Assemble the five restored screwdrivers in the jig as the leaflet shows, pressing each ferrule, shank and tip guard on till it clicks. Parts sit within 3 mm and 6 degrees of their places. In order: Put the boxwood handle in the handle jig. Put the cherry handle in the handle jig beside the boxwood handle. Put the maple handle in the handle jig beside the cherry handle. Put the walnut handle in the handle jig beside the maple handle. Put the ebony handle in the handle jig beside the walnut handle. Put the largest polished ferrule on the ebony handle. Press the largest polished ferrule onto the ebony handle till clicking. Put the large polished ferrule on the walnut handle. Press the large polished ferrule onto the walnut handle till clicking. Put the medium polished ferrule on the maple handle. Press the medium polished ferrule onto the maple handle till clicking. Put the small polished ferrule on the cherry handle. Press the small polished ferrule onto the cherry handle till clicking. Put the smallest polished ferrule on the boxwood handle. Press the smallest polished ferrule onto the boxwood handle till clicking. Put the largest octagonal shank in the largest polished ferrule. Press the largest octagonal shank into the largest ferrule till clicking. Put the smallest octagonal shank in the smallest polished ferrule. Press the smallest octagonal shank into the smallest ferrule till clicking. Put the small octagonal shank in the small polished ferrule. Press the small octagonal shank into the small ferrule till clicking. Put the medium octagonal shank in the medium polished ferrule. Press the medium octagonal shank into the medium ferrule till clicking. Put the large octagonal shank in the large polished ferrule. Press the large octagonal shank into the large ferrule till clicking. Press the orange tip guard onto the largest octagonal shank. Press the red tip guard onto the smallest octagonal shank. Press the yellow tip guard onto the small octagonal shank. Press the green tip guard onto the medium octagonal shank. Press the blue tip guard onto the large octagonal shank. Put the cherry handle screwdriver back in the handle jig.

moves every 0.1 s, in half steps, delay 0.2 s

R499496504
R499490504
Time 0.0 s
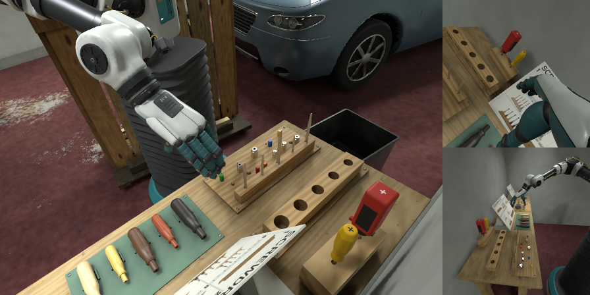C542 R481581334500600500589500454096t515488623i521606624m504606625r487607622l472604602e397508390

R499478504e500482500
R499460504e502462502
R499444504e505448505
R499450506e504452503
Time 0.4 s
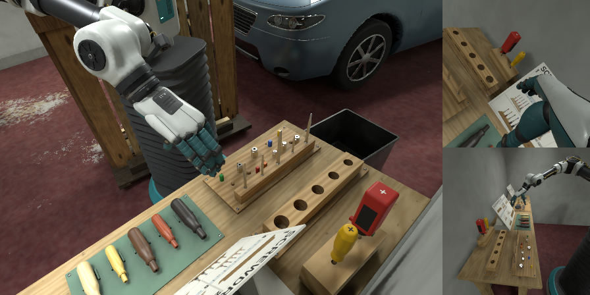C542 R481578334500600500589500454096t515488623i521606624m504606625r487607622l472604602e397506390

R499460504e504458501
R498466502e506460499
R498466502e506460499
R499462504e504458501
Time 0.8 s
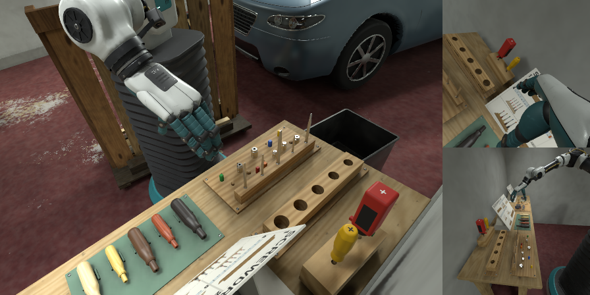C542 R481568335500600500589500454096t515488623i521606624m504606625r487607622l472604602e398496392

R501460506e504458501
R501460504e506460499
R499466504e506462499
R499476504e503468496
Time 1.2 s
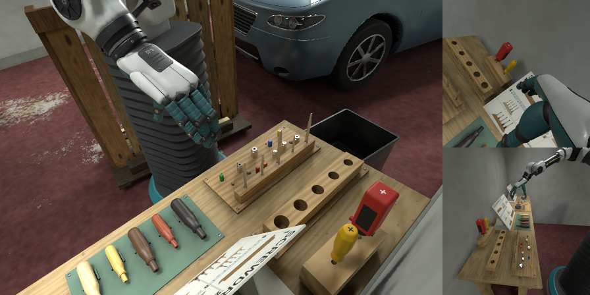C542 R481561335500600500589500454096t515488623i521606624m504606625r487607622l472604602e400486392

hold
R499500504
hold
hold
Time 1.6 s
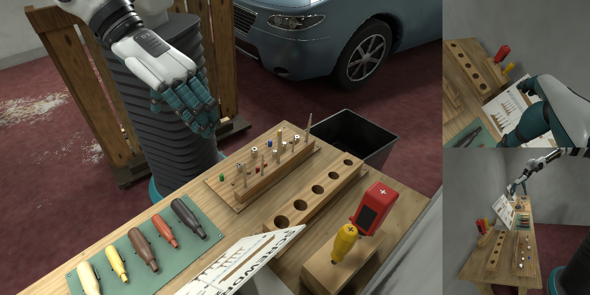C542 R481557334500600500589500454096t515488623i521606624m504606625r487607622l472604602e401479392

hold
hold
B505499499
B515496498
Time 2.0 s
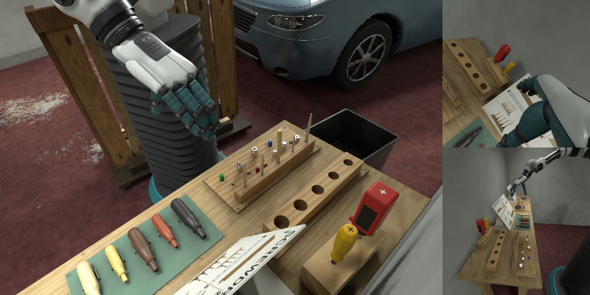C542 R481558334500600500589500454096t515488623i521606624m504606625r487607622l472604602e401479392

B525493497
B532491497
B536491497
R506498499 B534491496
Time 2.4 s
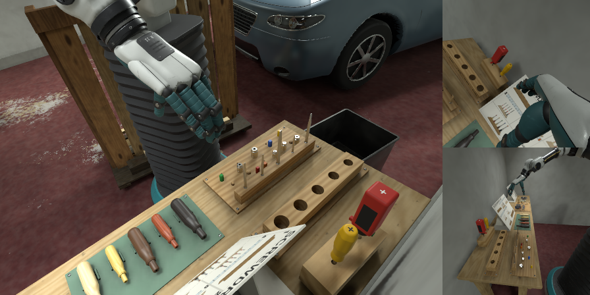C542 R485557330501600500588499453096t515488623i521606624m504606625r487607622l472604602e405479388

B527493497
B516496498
hold
hold
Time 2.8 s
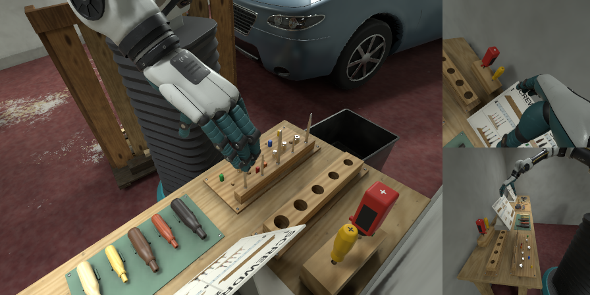C542 R496559318499600501588501453096t515488623i521606624m504606625r487607622l472604602e415479379

hold
hold
hold
hold
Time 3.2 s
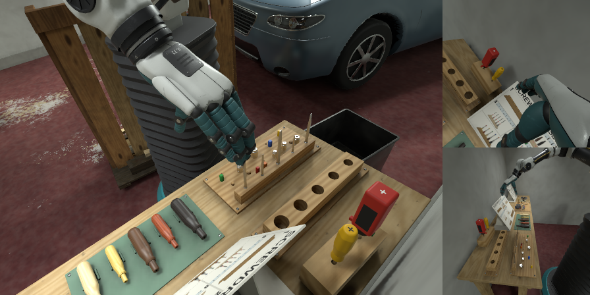C542 R494557319501600500588499453096t515488623i521606624m504606625r487607622l472604602e414480378

hold
hold
hold
hold
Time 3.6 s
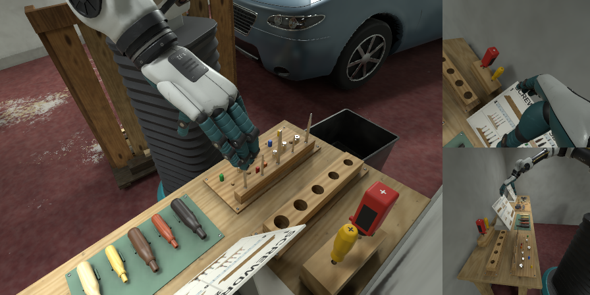C542 R495558318500600500588500453096t515488623i521606624m504606625r487607622l472604602e415479378

R497498504
R492500499500504500500
R483500494502508502500
R474500487504512503500
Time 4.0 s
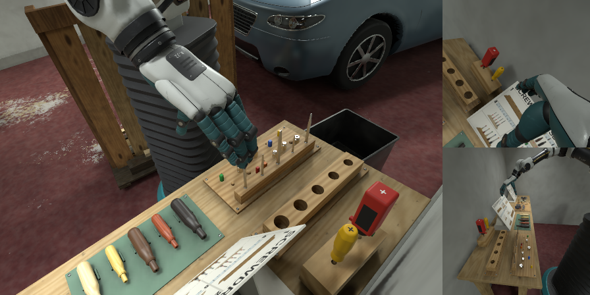C542 R494558319500600500588500452096t515488623i521606624m504606625r487607622l472604602e415479378

R463504483506516503500
R455508480508520503500
R446512475508526503500
R438516470509530505500
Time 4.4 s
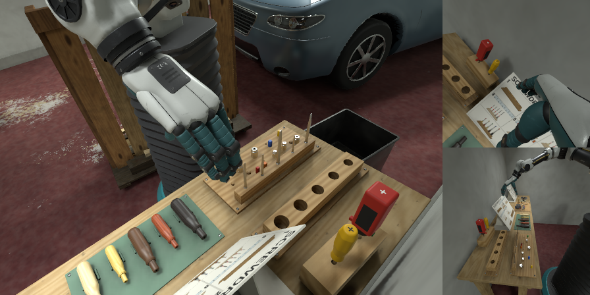C542 R488559315499600504583504444096t515488623i521606624m504606625r487607622l472604602e411483377

R429524469509536507500
R425530468509540507500
R421538470511546509500
R420544472511550509500
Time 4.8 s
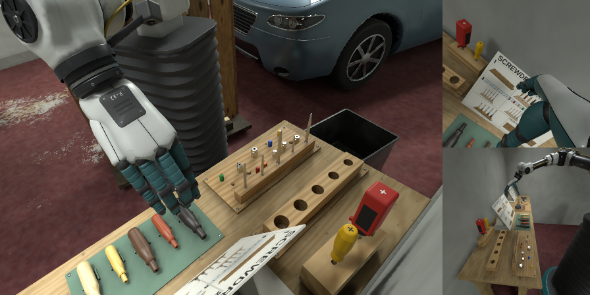C542 R475564308497599512567511426096t515488623i521606624m504606625r487607622l472604602e403494375

R418552475511556509500
R419560482509558509500
R422566488508560511500e487598506
R427572496508562511500e497592506
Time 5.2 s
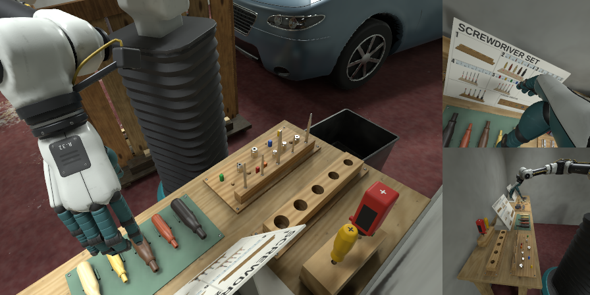C542 R458574302499598522534521408096t515488623i521606624m504606625r487607622l472604602e395510374

R428574501504562516500
R433578509502558518500
R435576515499554522500
R440572520497548523500
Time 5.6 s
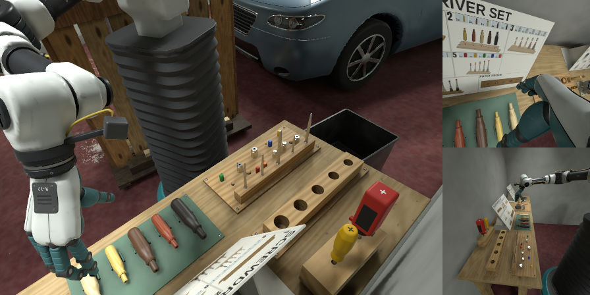C542 R443590300501596526489526404096t515488623i521606624m504606625r487607622l472604602e393530376

R447568525495546523500
R456562530495544523500
R466552535495538523500
R474544536493534521500
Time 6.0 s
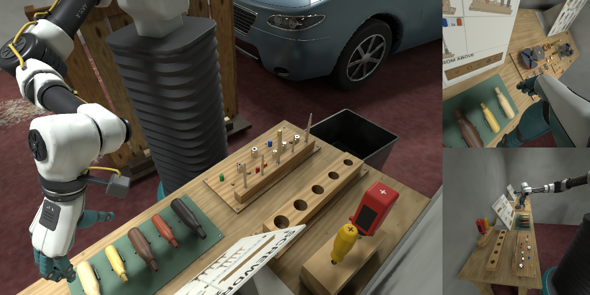C542 R431606304496597525452520414096t515488623i521606624m504606625r487607622l472604602e396548380

R480538535492530519500
R486530532494526517500
R492524529496522515500
R495516525495518511500
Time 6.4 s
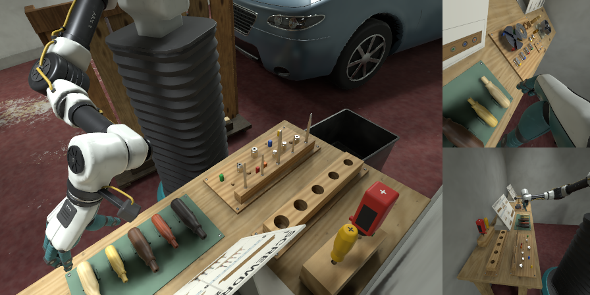C542 R425616310488597522431508428096t515488623i521606624m504606625r487607622l472604602e402561385

R496510519497512508500
R498504512
R499500506498502502500
hold
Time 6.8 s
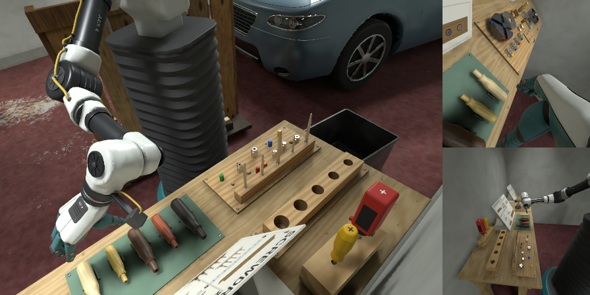C542 R424620315483596522423501437096t515488623i521606624m504606625r487607622l472604602e406567388

hold
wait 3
R501492504
hold
R501494504
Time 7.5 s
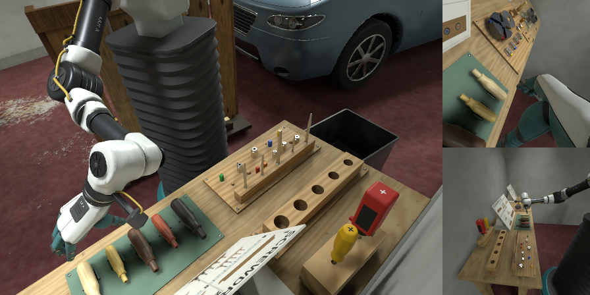C542 R424620315483596521422500437096t515488623i521606624m504606625r487607622l472604602e406568389

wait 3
Ri499500500m500491500r500498500
Ri497500500m500470494r500475500l501490505
Ri495500500m501448474r501445484l504460505
Rm502451454r502442458l507438483
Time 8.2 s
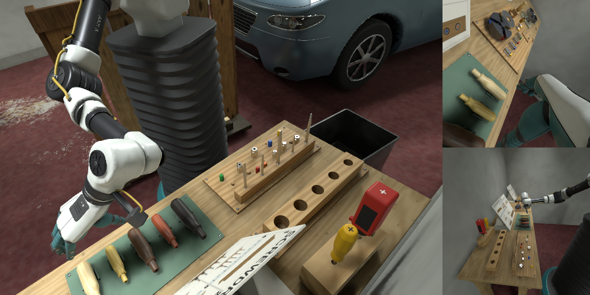C542 R424619315483596521422500437096t515488623i521606624m504604625r488606622l472604602e406567389

Ri497500500m502473459r502465448l506450456
Rm501492477r501490464l503479457
Rl500499478
Rl500501495
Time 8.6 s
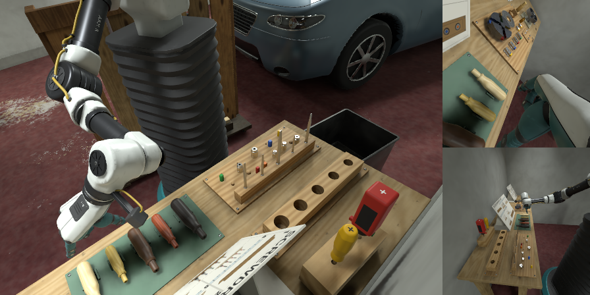C542 R424619315482596521422500437072t515488623i516604624m506545582r489541581l478540585e406567389

R502498502t500506501i500489501l500501496
R509508495t500512501i500484501
R516520484t500515501i500486501
R523538475t500513500i500487500
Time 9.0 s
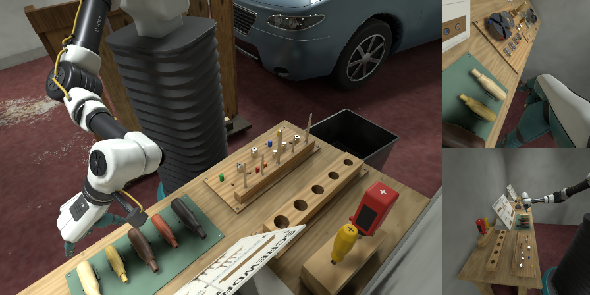C542 R424620315482596521422500437068t515489623i515601625m506544575r490540567l478539562e406568389

R528548470500500500500t500512500i500487500
R525546477t500513500i500489500
R518532485t500511500i500495500
R507516495t500503500i500496500m500500499r500500499
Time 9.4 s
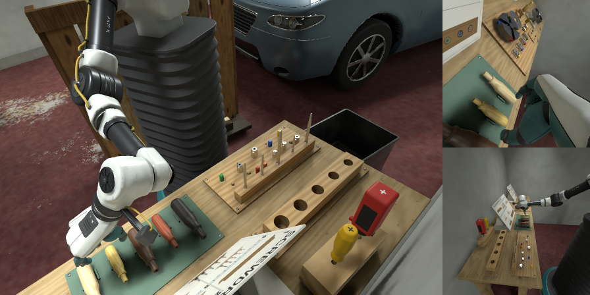C542 R428627310483596522422501437040t515507624i515581625m506544575r490540567l478539560e421572389

Rt500510499i501487498m500500497r500500497l501500498
Rt500502500i500496500m500500499r501500500l501500500
Rt501513498i501490498m500500499r500500498l500500499
Rt500498500i499507501m500500502r500500501l500500501
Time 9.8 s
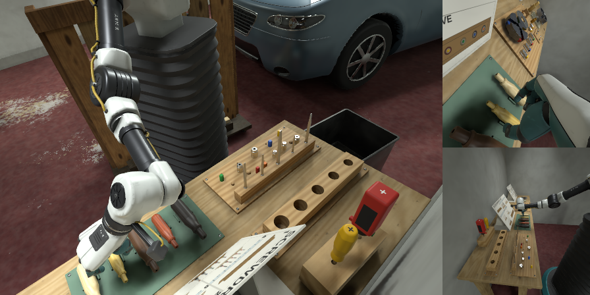C542 R431632307483596522422500437025t515518624i515572625m506544573r490540565l479539559e430571388

hold
hold
R497512504500498500500t500504501i500495500
R495528507i500495500
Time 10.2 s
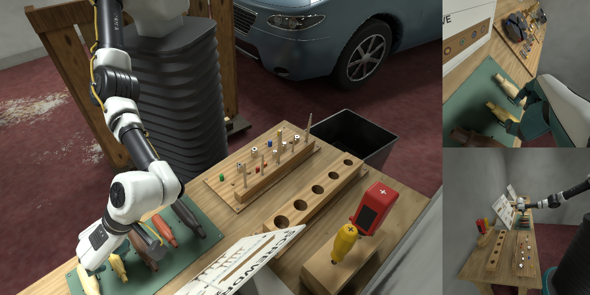C542 R430632307483596522422500437022t515521624i515573625m506543574r490540566l479539559e429571388

R493538511500498500500t500506500i500494500
R493536509500496500500t500506500i500494500
R495528509i500494500
R499514506t500504500i500494500
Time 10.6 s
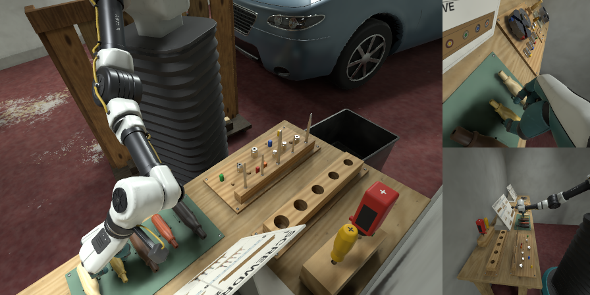C542 R429638308482596522423500436017t515525625i515570626m506543574r490540566l479539560e431572389

R499504504t499505500i500494500
R499500504t500502499i500497499
Rt500506498i501494498m500500498r500500498l500500499
R499494504t501507498i501494498m500500497r500500497l501500497
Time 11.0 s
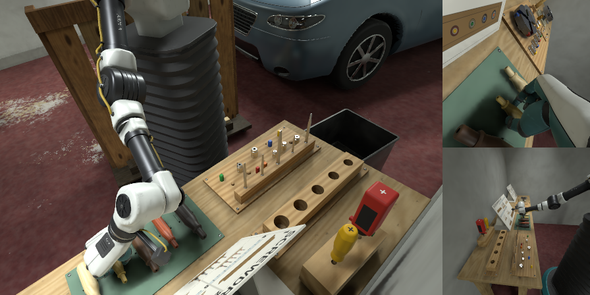C542 R429642308482596521424500435010t515529625i515564626m506543574r490540566l479539560e433573390

R503472506498500498500t501509498i501493498m500500497r500500497
R511450509498498498500m500500497r500500497l501500497
R535438518494494497500i501492498m500500497r500500497
R560438530491490493500m500500497r500500497l500500498
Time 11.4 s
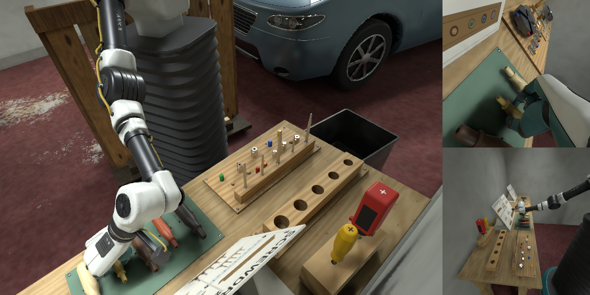C542 R429641309482596521424500435009t515529624i515563625m506544572r490540563l479539557e431573390

R580444540490488489500m500500497r500501497l500500498
R590448541490486487500
R596454542488484487500m500500497l500501498
R599458543488484485500
